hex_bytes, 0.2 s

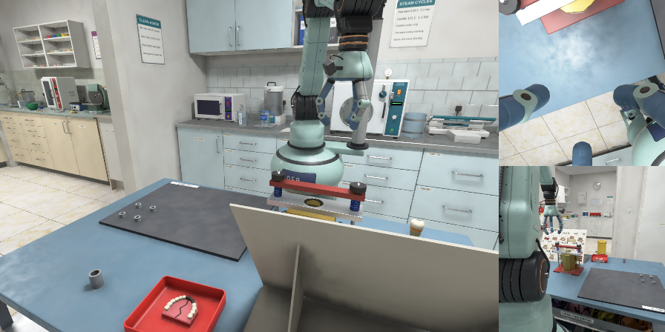R 223 92 599, 0 100 1, -24 -1 97, 60, tips 0 -38 147, 32 19 147, -32 19 147. Base. Camera 1262, 0 32 95, 100 0 0

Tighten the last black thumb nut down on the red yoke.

done
